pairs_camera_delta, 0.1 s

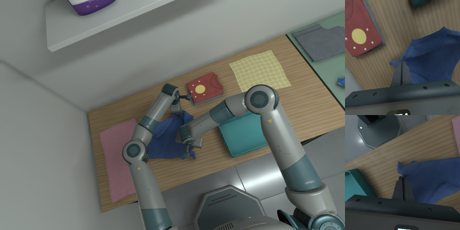R 109 178 1099, 17 36 91, -95 -19 26, 4. L 46 -26 1190, 22 34 91, 3 93 -36, 2. Base. Camera 1207, -20 -36 -91

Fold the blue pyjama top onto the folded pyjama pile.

R: position x=-14 y=-7 z=-37 rotation rx=-2.3 ry=-4.5 rz=-7.1 grip=+2 | L: position x=-36 y=+0 z=-33 rotation rx=-0.5 ry=+0.5 rz=-2.8 grip=-2 | base forward=+0 left=+0 turn_left=+0.0
